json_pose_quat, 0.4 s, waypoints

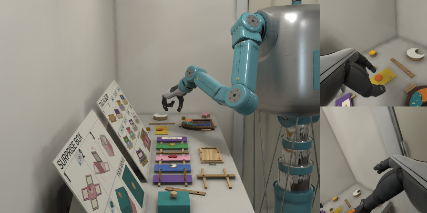R 332 40 228, 11 93 -35, 97 -3 24, 96, tips 15 -12 123, 21 106 124, 4 106 125. L 319 426 106, 37 -21 -91, -54 -84 -2, 24, tips 15 -19 125, 15 -74 125, 7 -43 74. Base. Camera -1290 1220 552, 88 -40 -24, -42 -91 -2
{"right": {"position": [0.332, 0.040, 0.228], "rotation": [0.321, -0.539, -0.619, -0.473], "gripper": 0.096, "thumb": [0.015, -0.012, 0.123], "index": [0.021, 0.106, 0.124], "middle": [0.004, 0.106, 0.125]}, "left": {"position": [0.319, 0.426, 0.106], "rotation": [0.051, 0.937, -0.275, 0.210], "gripper": 0.024, "thumb": [0.015, -0.019, 0.125], "index": [0.015, -0.074, 0.125], "middle": [0.007, -0.043, 0.074]}, "base": [0.000, 0.000, 0.000]}

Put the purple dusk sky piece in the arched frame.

{"left": {"position": [0.326, 0.467, 0.103], "rotation": [0.000, 0.982, -0.053, 0.183], "gripper": 0.025, "index": [0.016, -0.074, 0.126], "middle": [0.007, -0.043, 0.075]}}
